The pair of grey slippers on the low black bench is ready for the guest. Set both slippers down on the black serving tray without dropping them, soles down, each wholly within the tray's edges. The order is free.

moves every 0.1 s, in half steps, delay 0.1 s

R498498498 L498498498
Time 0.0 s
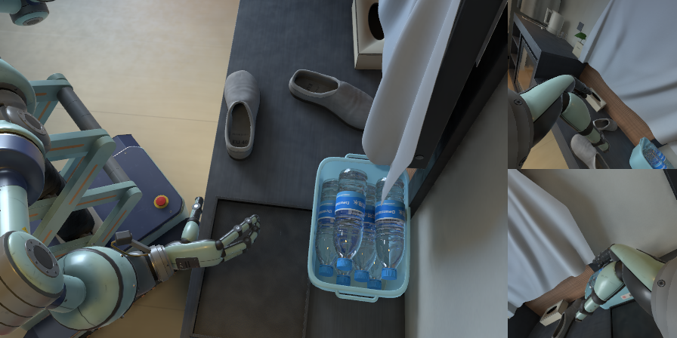C563 R479729342543523587590486459096t515488623i521606624m504606625r487607622e422649286 L437711474575543449445499417096t515512623i521394624m504394625r487393622e340756497

R498500498
R499504504500496500500
R499508515498492500500
R497514525498488500500
R497520537496484501500
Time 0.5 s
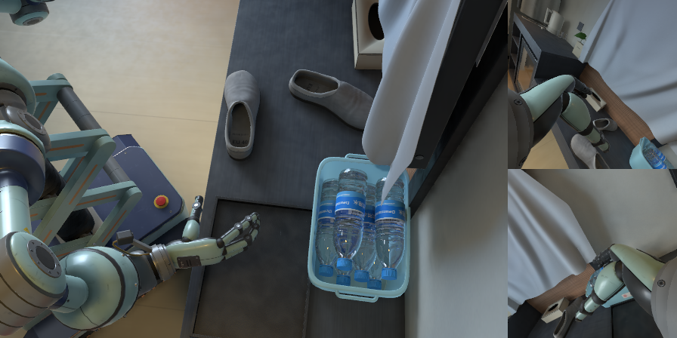C563 R479730345540524589592486463096t515488623i521606624m504606625r487607622e424651286 L437711474575543449445499417096t515512623i521394624m504394625r487393622e340755497

R495526548496478499500
R493528558494472499500e525544491
R491532567491468498500
R488534574491466494500
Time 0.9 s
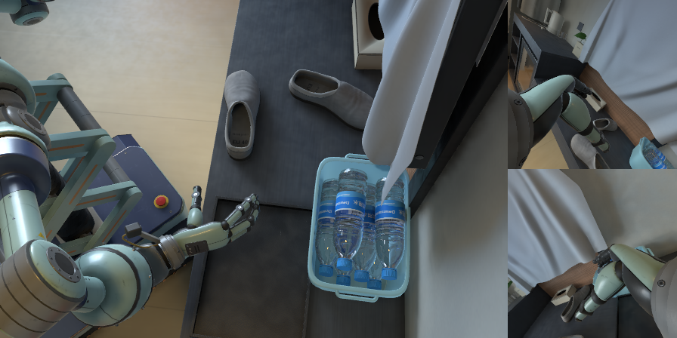C563 R478736357523527593597484480096t515488623i521606624m504606625r487607622e429658285 L437711474575543449445499417096t515512623i521394624m504394625r487393622e340755497

R485538580490464492500
R482538587488460490500
R481538589487458486500
R479538592486458480500
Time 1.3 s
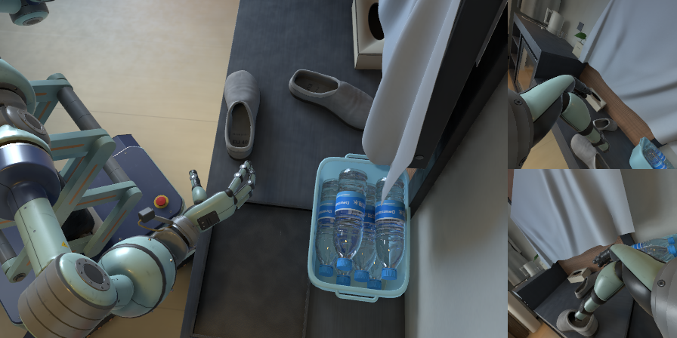C563 R473745375499534594597477510096t515488623i521606624m504606625r487607622e436671285 L437711474575543449445499417096t515512623i521394624m504394625r487393622e340755497

R477538594485458476500
R479534594486460472500
R484534595485462466500
R490532594485466462500
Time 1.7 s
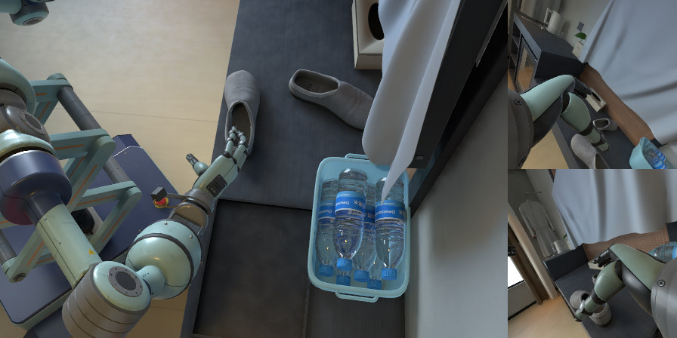C563 R468753396478545586583462541096t515488623i521606624m504606625r487607622e444688288 L437711474575543449445499417096t515512623i521394624m504394625r487393622e340755497

R496530593486470458500
R504526593487474454500
R514522591487478452500e528602550
R521516590485484452500e523602555
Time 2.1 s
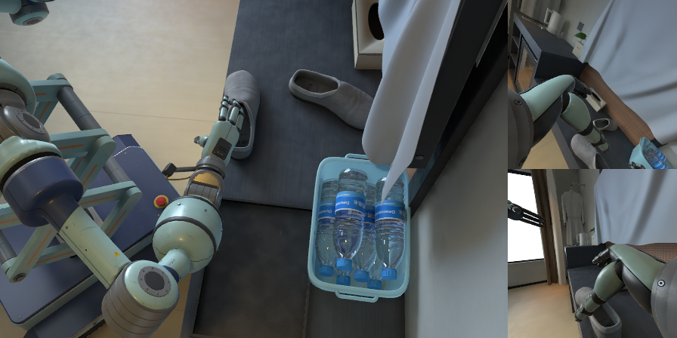C563 R468760416477561576556444561096t515488623i521606624m504606625r487607622e450707296 L437711474575543449445499417096t515512623i521394624m504394625r487393622e340755497

R533512585485492452500e518602562
R542502581487498452500
R551498576487504454500
R560494570487510456500
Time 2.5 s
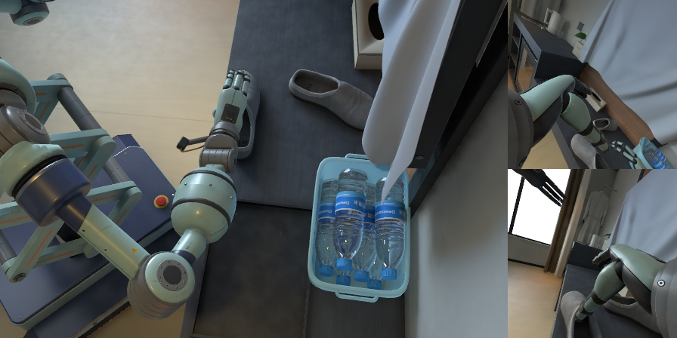C563 R477763434498573568530436570096t515488623i521606624m504606625r487607622e452726308 L437711474575543449445499417096t515512623i521394624m504394625r487393622e340755497

R565490563486514460500
R567488552485518464500
R567486542486520468500
R565488532485522474500e500552582
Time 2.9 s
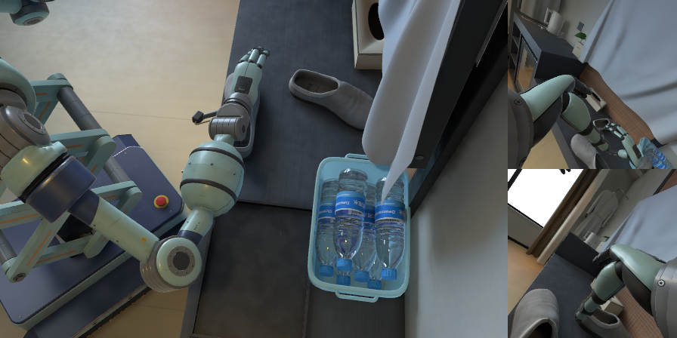C563 R493762447526577558520436575096t515488623i521606624m504606625r487607622e451740322 L437711474575543449445499417096t515512623i521394624m504394625r487393622e340755497

R563488522484524479500e493550581
R558492513484524483500e491546577
R553496508485524487500e490540575
R545502501484522493500e489534571
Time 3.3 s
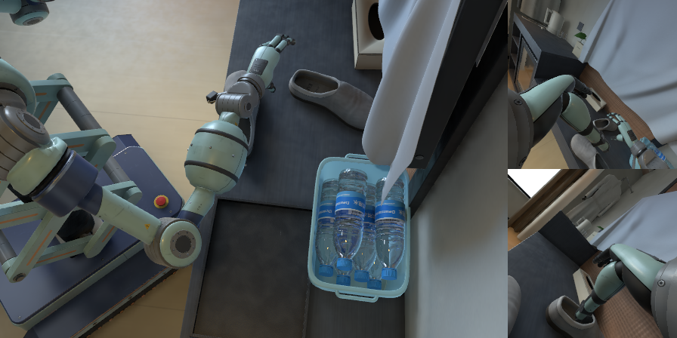C563 R508760451547577543524442578096t515488623i521606624m504606625r487607622e448750336 L437711474575543449445499417096t515512623i521394624m504394625r487393622e340756497

R540502496485522495500e487528568
R531504494487520496500e487522562
R525508491487516498500e488518555
R521508492490514500500e491516551
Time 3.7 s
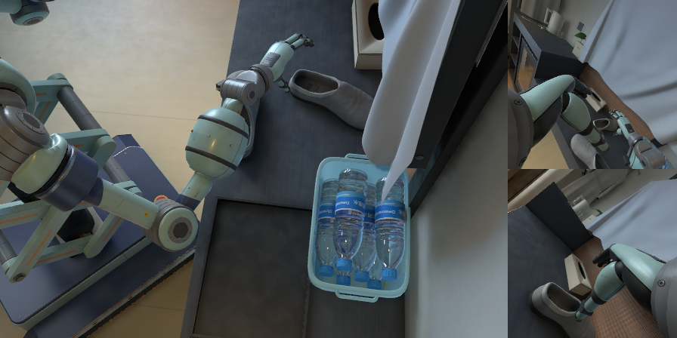C563 R517762450554580527535450579096t515488623i521606624m504606625r487607622e445756346 L437711474575543449445499417096t515512623i521394624m504394625r487393622e340755497

R515508491492512502500e492512544
R509506492492510502500e495506538
R505504493494508501500e498502531
R503502495496504501500
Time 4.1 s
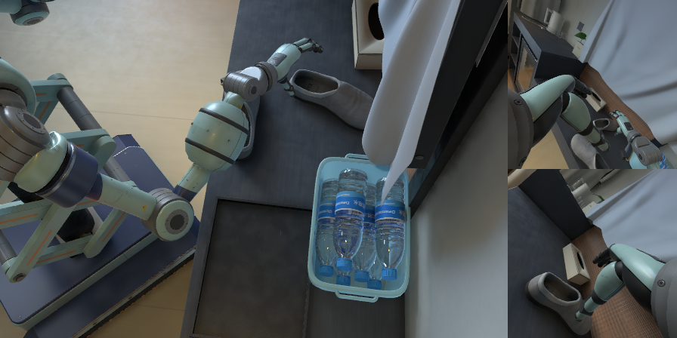C563 R520764448555582517542455579096t515488623i521606624m504606625r487607622e442758352 L437711474575543449445499417096t515512623i521394624m504394625r487393622e340755497

R502500498498502500500
R500498498
hold
hold
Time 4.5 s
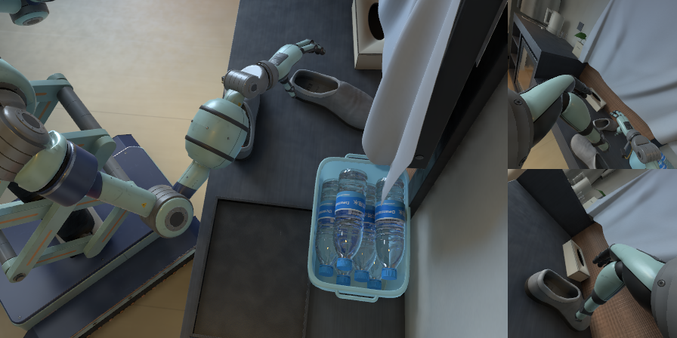C563 R521764447555582515543456579096t515488623i521606624m504606625r487607622e443758352 L437711474575543449445499417096t515512623i521394624m504394625r487393622e340755497

hold
hold
hold
R497496496
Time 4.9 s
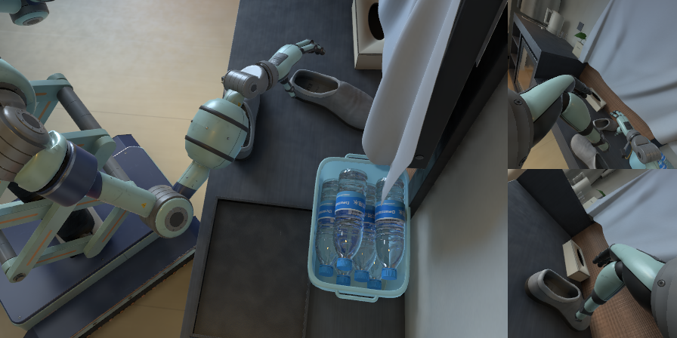C563 R521764447555582515543456579096t515488623i521606624m504606625r487607622e443758352 L437711474575543449445499417096t515512623i521394624m504394625r487393622e340755497

hold
hold
R500502500
R515522501
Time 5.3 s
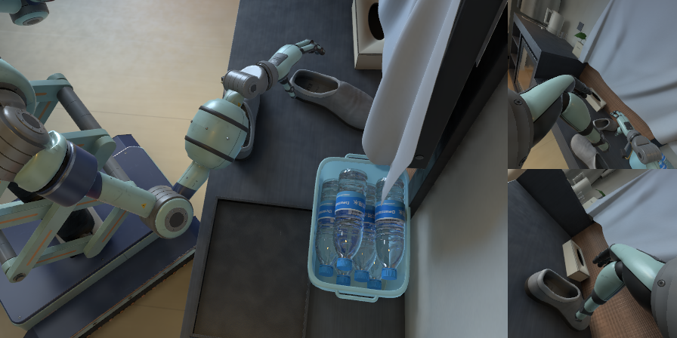C563 R521764447555582515543456579096t515488623i521606624m504606625r487607622e443758352 L437711474575543449445499417096t515512623i521394624m504394625r487393622e340755497

R531546502
R544564504
R550572507500498500500
R550572507
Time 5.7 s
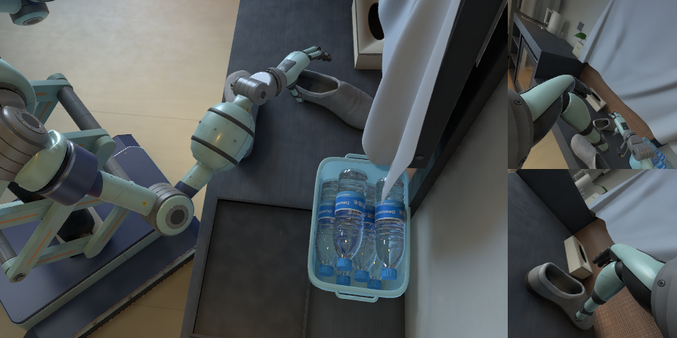C563 R528775448555582515543457579096t515488623i521606624m504606625r487607622e444757355 L437711474575543449445499417096t515512623i521394624m504394625r487393622e340755497

R546568505
R540560507
R534550506
R525540505
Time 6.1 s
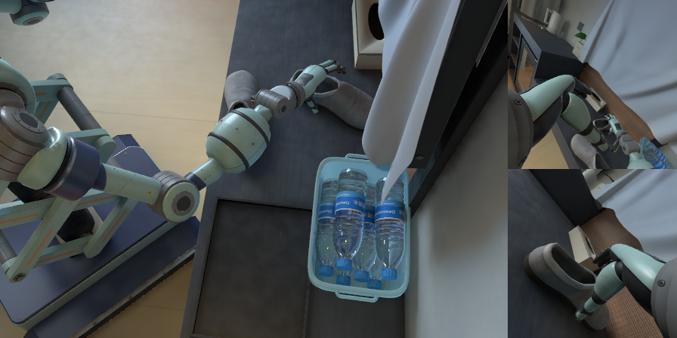C563 R539790450555582516543457579096t515488623i521606624m504606625r487607622e447754362 L437711474575543449445499417096t515512623i521394624m504394625r487393622e340755497

R519532504
R509516502
hold
R494496499500498500500
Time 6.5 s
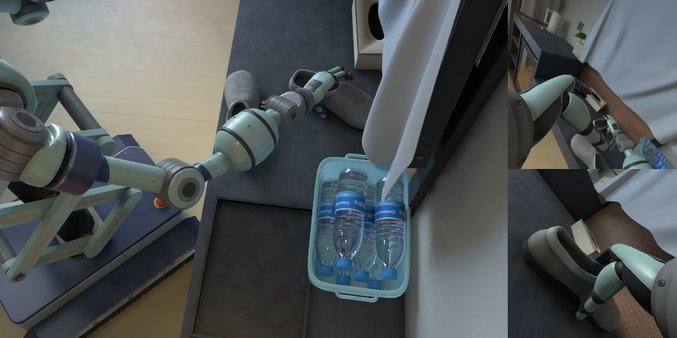C563 R543796451555582516543456579096t515488623i521606624m504606625r487607622e449752366 L437711474575543449445499417096t515512623i521394624m504394625r487393622e340755497

hold
hold
Rt500502501i500499501m500498500r500498500
Rt500505501i500495501m500495500r500495500
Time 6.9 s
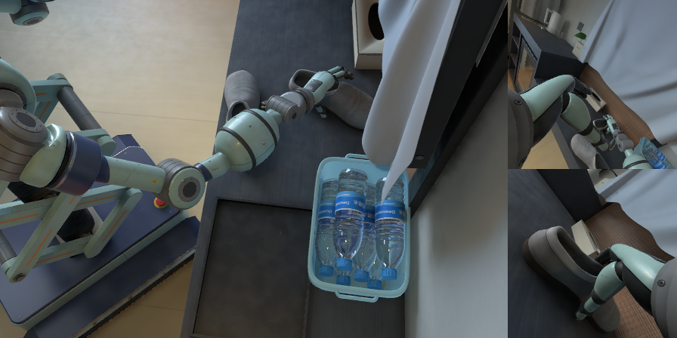C563 R543796451555582516542456580096t515488623i521606624m504606625r487607622e449752365 L437711474575543449445499417096t515512623i521394624m504394625r487393622e340755497

Rt500508501i500492501m500492500r500492500
Rt500509501i500491501m500490500r500490500
Rt500510500i500490500m500489500r500490500
Rt500510500i500490500m500489500r500490500
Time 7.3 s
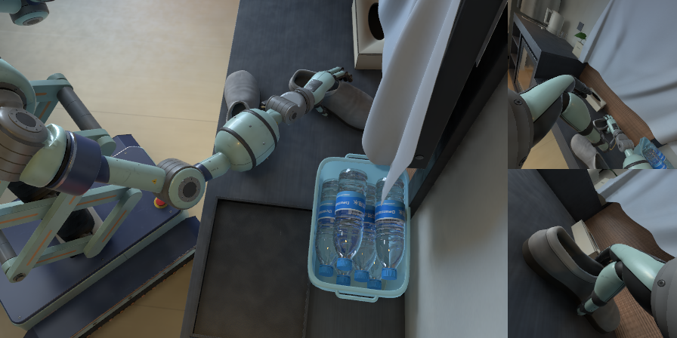C563 R543796451555582516542456580083t515498625i521596626m504596625r488596622e449752365 L437711474575543449445499417096t515512623i521394624m504394625r487393622e340755497

Rt500511500i500489500m500494500r500489500
Rt500511500i500503500m500502500r500489500
Rt500507500i500498500m500499500r500499500
Rt501521499i500490500m500494500r500499500
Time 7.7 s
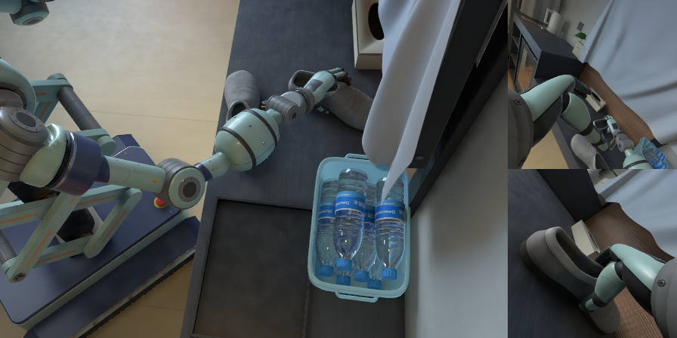C563 R543795451555582516542456580072t515504624i521591626m504592625r487587622e449752365 L437711474575543449445499417096t515512623i521394624m504394625r487393622e340755497

Rt501532496i499481499m500489499r500496500
Rt502535495i499481499r501494500
R496494499t502535495i499480499m500489499
R496480499t503532494i500478498m500486499r501493500
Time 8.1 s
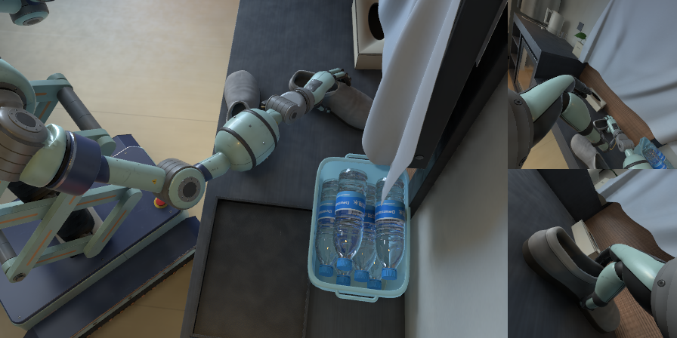C563 R543795451555582516542457580061t514511624i521587625m504589625r487586622e449751365 L437711474575543449445499417096t515512623i521394624m504394625r487393622e340755497

R496460501t503532493i500478497m500486498
R496440501t502533492i500478497m500487498r500494499
R496434499t501534492r500494499
R496454499
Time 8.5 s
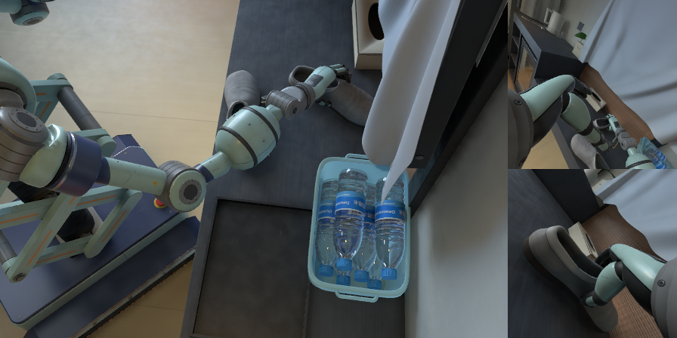C563 R543787451555582516542457580055t517513625i521583625m504584625r488582622e451751362 L437711474575543449445499417096t515512623i521394624m504394625r487393622e340755497

R498482498r500494500
hold
Rt500534491i500479497m501488499r500494499
R489494498500502498500
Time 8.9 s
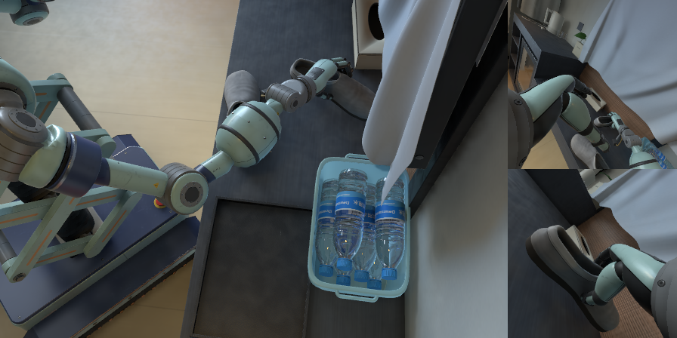C563 R543783451555582516542457580050t517516624i521580625m503581625r488580622e451750362 L437711474575543449445499417096t515512623i521394624m504394625r487393622e340755497

R466480492500512498500t500534490i500479496m501488498r500494499
R438466484500522500500
R419454473502532500500
R415448463502536498500
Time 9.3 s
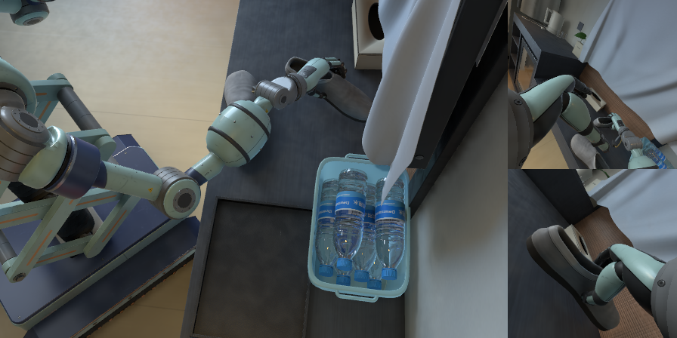C563 R534779448556582510550457575045t516517624i521577625m504578625r488577621e440760361 L437711474575543449445498417096t515512623i521394624m504394625r487393622e340755497

R412448456500538498500i499483497m500492499r500495500
R415450449500540500500t501534490i499481496m500490498e440534518
R418456445500540500500e456522506
R421460438500540500500t501533490i500480496m500489498r500494499e473514495
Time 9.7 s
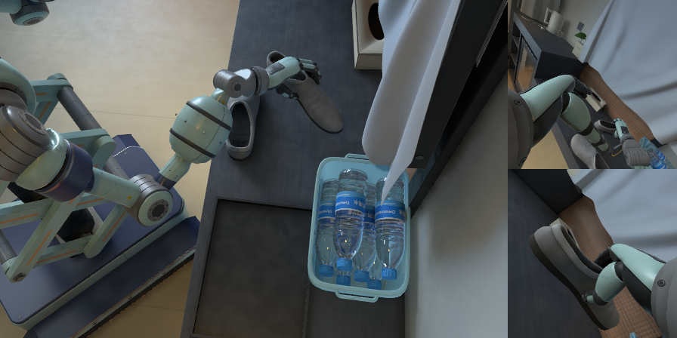C563 R517769438557582495569456557041t516520624i521576625m504577625r488576622e426768362 L437711474575543449445499417096t515512623i521394624m504394625r487393622e340756498

R427464429498538498500e481510485
R433472419498538498500e475512488
R444480411500536500500t500533490m501492498r500494499
R455488405500534500500
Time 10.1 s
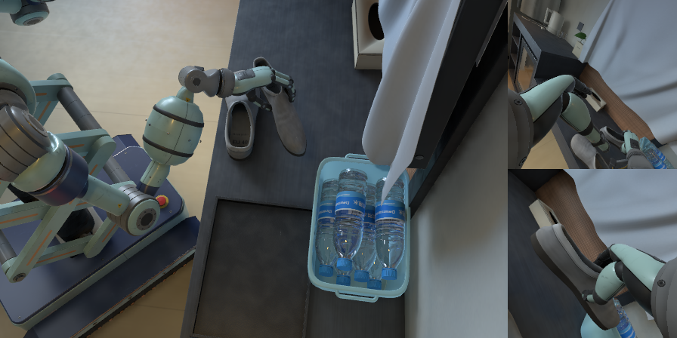C563 R502763421554582479582456536038t516521624i521573625m504574625r488573621e418772356 L437711474575543449445499417096t515512623i521394624m504394625r487393622e340756498

R468496400498530500500t500534489i500481496m501491498
R478504396498526500500
R487512392498524500500e466506462
R498518393498522500500t500531490i499483496r500495499
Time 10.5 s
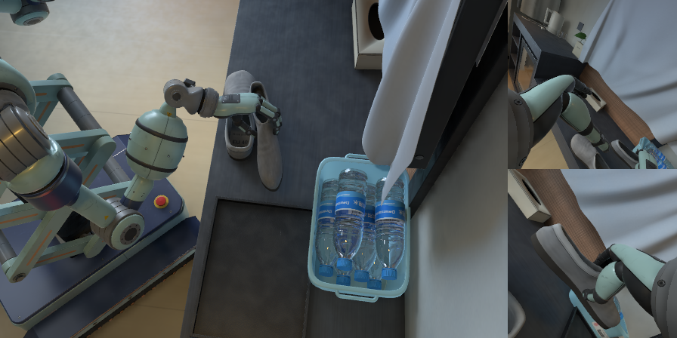C563 R496763400548582469588456519035t516522624i522572625m504573625r488572621e410774347 L437711474575543449445499417096t515512623i521394624m504394625r487393622e340755497

R506524395500518500500t500529491i499485496m500493499
R510526396500514500500t500527492i499486497m500494499
R512528396498514500500t500525493i500487497
R515528397498514500500t500523493i500488497m500495499
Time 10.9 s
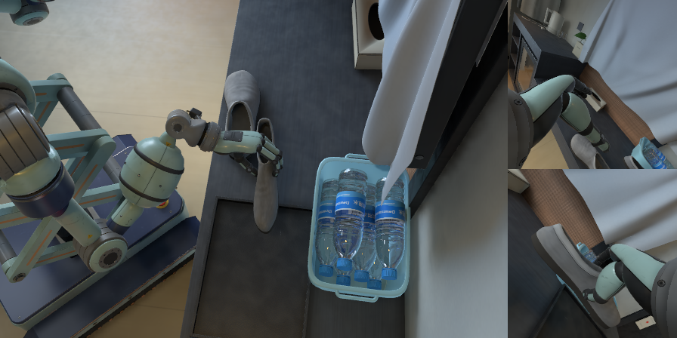C563 R498768377543582463590456508034t515523624i521571625m504572625r487572621e403773334 L437711474575543449445499417096t515512623i521394624m504394625r487393622e340755497

R517528397500514500500t500522494i500489498m500496499
R517530397500512500500t500521494i500490498e491486453
R515530397500512500500e493484454
R515530399500512500500e493484463
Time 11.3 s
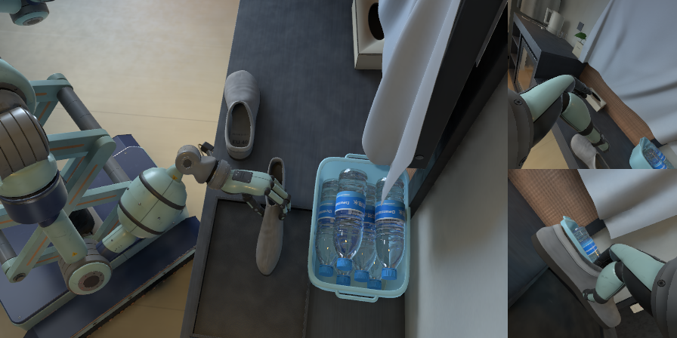C563 R502775355539582459590457499034t515522624i521572625m504573625r488572621e398769321 L437711474575543449445499417096t515512623i521394624m504394625r487393622e340756498

R513534410500512498500e493488475
R511544418498510498500t500523493i500489497
R507554442498508500500t500525493i499487497m500494499
R502556469500504500500
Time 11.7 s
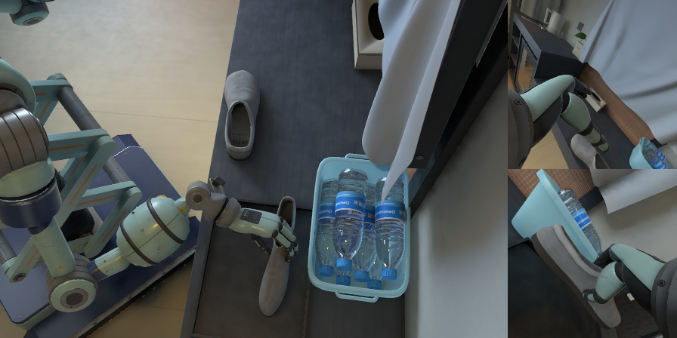C563 R505784336536582455590456492034t515522624i521572625m504573625r487572621e394767316 L437711474575543449445499417096t515512623i521394624m504394625r487393622e340755497

R500550488t500526493i500486497m500493499
R497538496
R498520500
Rt500525493i499488498m501495499
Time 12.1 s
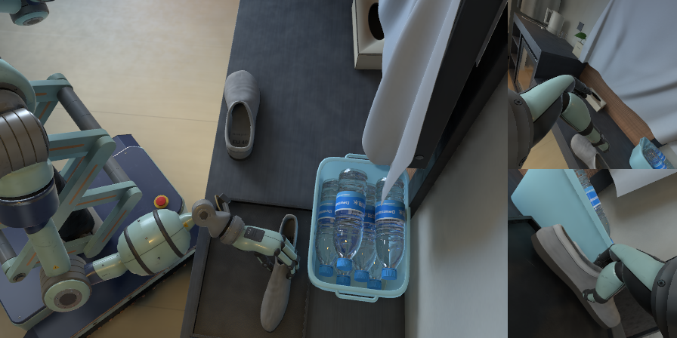C563 R506794333536582455589456491034t515522625i521571625m504572625r487571621e391768317 L437711474575543449445499417096t515512623i521394624m504394625r487393622e340755497

Rt500523494i499489498
Rt500521494i499490498
Rt500515496i500493498m500497499r500498500
Rt500505499i500497500m500499500r500499500
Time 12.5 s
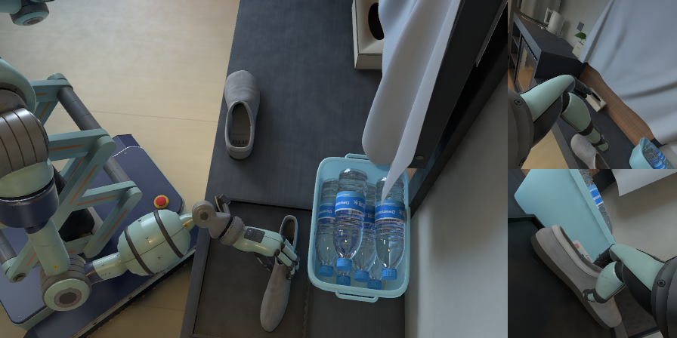C563 R506794333536582455589456491034t515522625i521571626m504572625r487571621e391768317 L437711474575543449445499417096t515512623i521394624m504394625r487393622e340755497

Rt500501500i500501500m500501500r500501500
Rt499500500
Rt500501500i500501500m500501500r500501500
Rt500500499m500501500r500501500
